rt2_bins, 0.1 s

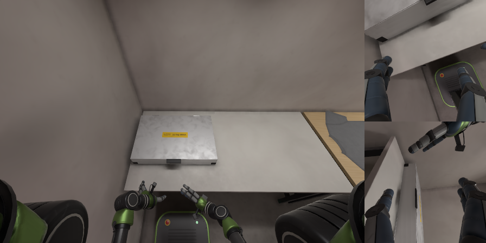R 275 -7 141, 53 84 7, -5 -5 100, 126, tips 0 -75 145, 12 74 146, -12 74 146. L 275 167 143, 51 0 -86, -40 -88 -24, 126, tips 0 75 145, 12 -74 146, -12 -74 146. Base. Head 0 52. Camera 101 0 1004, 62 0 -79, 0 -100 0

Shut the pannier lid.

0 129 128 128 128 128 128 0 128 128 128 128 128 128 128 128 128 129 128 128 128 128 128 0 128 128 128 128 128 128 128 128 128 128 128 128 128 128
